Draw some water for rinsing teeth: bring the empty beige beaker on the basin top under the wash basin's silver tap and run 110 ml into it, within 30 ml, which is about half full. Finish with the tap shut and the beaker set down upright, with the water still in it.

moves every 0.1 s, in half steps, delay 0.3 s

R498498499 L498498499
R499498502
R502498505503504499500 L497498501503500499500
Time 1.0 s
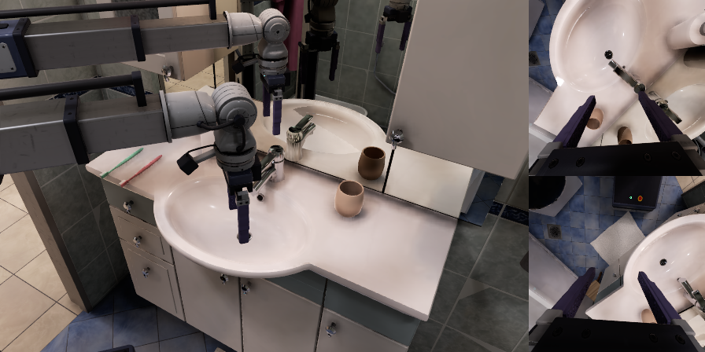C539 R488642389500600500476500597080e464580382 L507643477500600500476500597080e482580471

R508498517511510500500 L495496502511504496500
R516496529519518502500 L491496505518506493494
R526492546526530505500 L488490508527510488500
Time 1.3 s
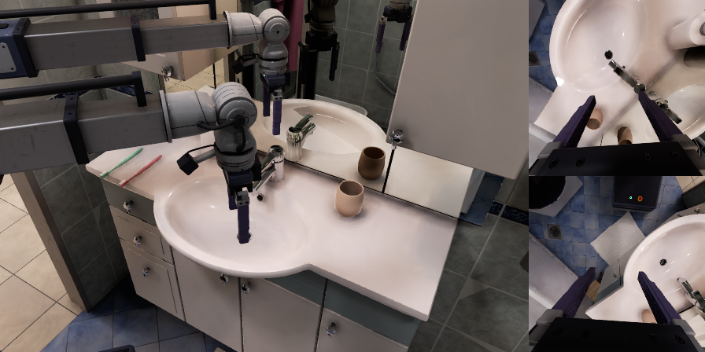C539 R488642389500600500476500597080e464580383 L507643477500600500476500597080e482580471

R537486562536542507500 L484484511536514483492
R546478574544548510500 L483474514544518480500
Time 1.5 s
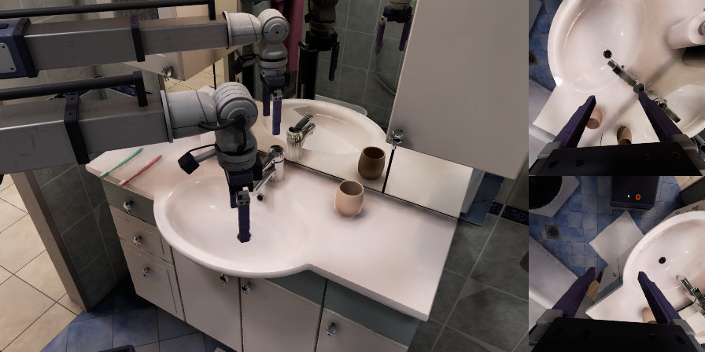C539 R489642391500600503479497598080e465580382 L506643477501600503477497597080e481580470

R551470579546550514500 L482464516546520479490
R551462579547550518500 L483454514546522479500
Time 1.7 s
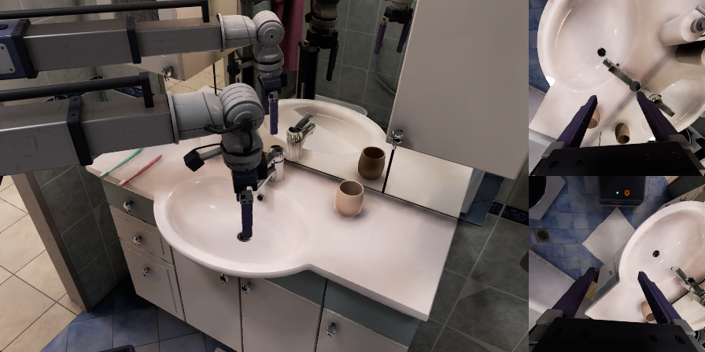C539 R492642395499599512489488599080e467580382 L505642478505599512480490597074e478580466

R554454576548550521500 L484446513546524479488
R555446574548550525500 L483438508548526479500
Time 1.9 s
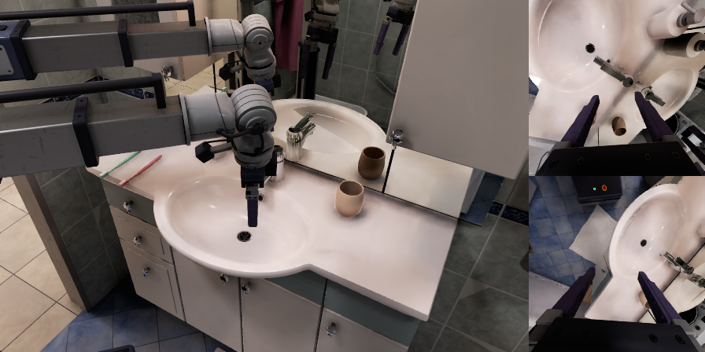C539 R496640402499596526506474596080e472580380 L504640480513596525485477596066e471580459

R555440569547546527500 L484432506545526480489
R556432568548544530500 L485428500545526482500
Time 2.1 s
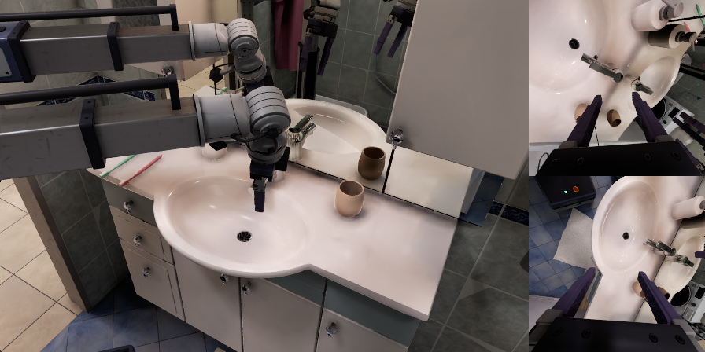C539 R502637411500591541525460588080e477580379 L502636481522589539490462592056e463580453

R557428564547540531500 L482424497545528482493
R557424559548538536500 L480420491545528482500
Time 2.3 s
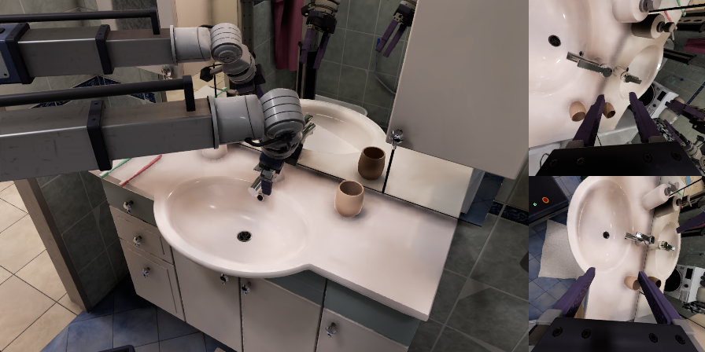C539 R508632418501583556543449575080e482580378 L501630482533580550495448585045e455580448

R556420557547536538500 L479418489544528484500
R556414552548532540500 L477418483545530487500
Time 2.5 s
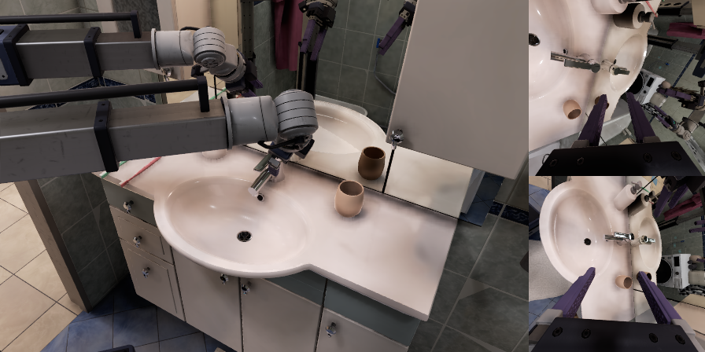C539 R514625425503573568560444557080e487580378 L499623483543569559499436577036e447580444

R555412550547530542500 L475418478545530487500
R556408546548526545500 L472420473544530489500
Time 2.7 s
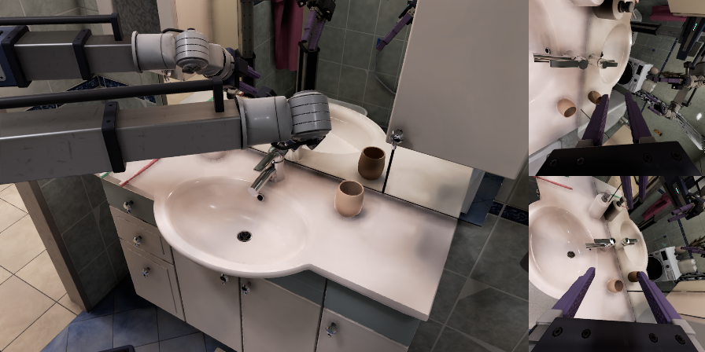C539 R520618431504561579573444539080e492580378 L497615482552557564502425566030e439580440

R555408545548522545500 L470422469543530490500
R551412537545518543500 L470430469541528491500
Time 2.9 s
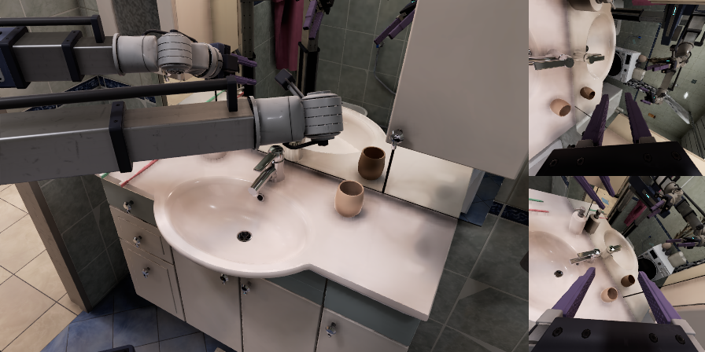C539 R526610437506548587584451521080e497580378 L495607480562544565504415553030e432580438

R547418533541514542500 L470438468538524492500
R538430527535510535500 L473450471533520495500
